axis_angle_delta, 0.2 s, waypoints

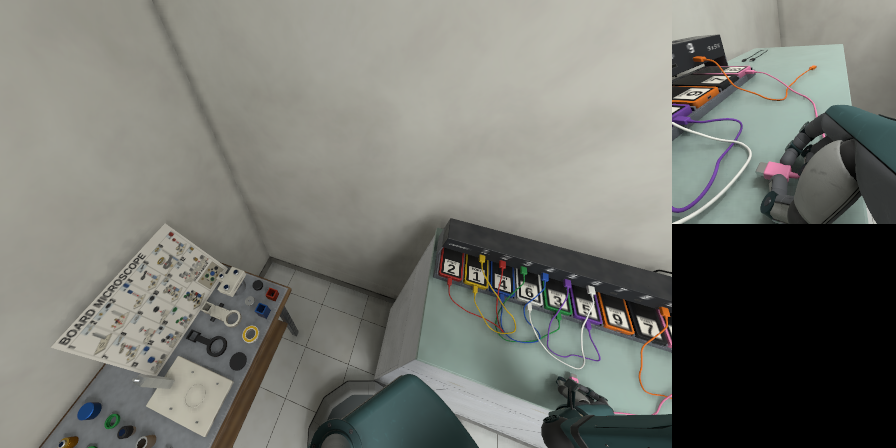R 529 -43 8, 58 43 -69, 60 -80 0, 3, tips 19 34 107, 19 60 107, 6 43 67. Base. Head 60 55. Camera -23 235 784, 29 50 -82, 87 -50 0

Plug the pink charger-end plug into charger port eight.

position: 0.0 0.0 2.1; rotation: 0.78 -0.62 -0.09 0.1; gripper: 0.0; thumb: 0.1 1.1 -0.7; index: 0.1 -1.2 -0.6; middle: 0.0 0.0 -0.3
